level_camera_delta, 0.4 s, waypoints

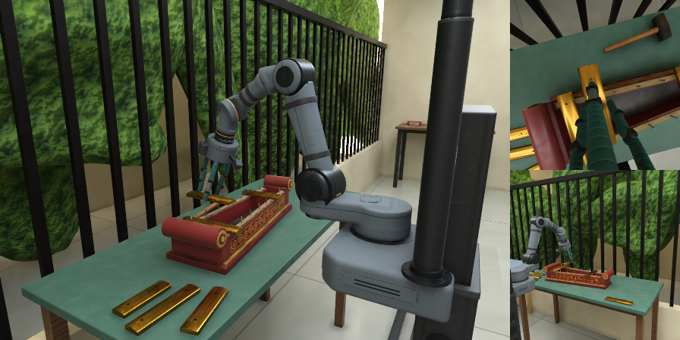R -160 352 1137, -31 93 20, 8 -19 98, 52. Base. Camera 526, 0 24 97, 100 1 0

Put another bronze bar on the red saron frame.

R603506574500493500488 B500500500
